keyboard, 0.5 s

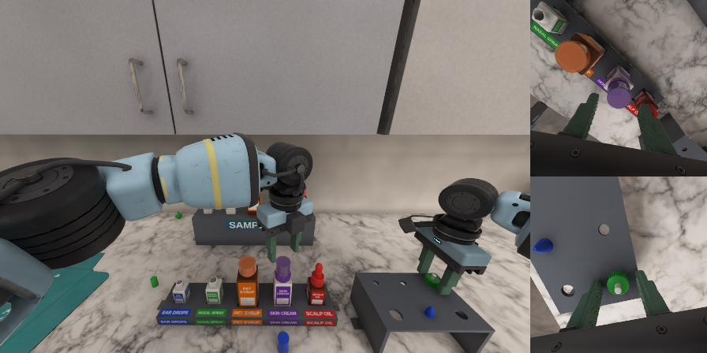R 393 365 308, 0 100 0, 2 0 100, 45. L 42 296 320, 0 100 1, 87 0 49, 52. Base. Camera 473, 0 34 94, 100 0 0

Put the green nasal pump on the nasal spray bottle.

R> r13 x23 L> a12 r2 s3
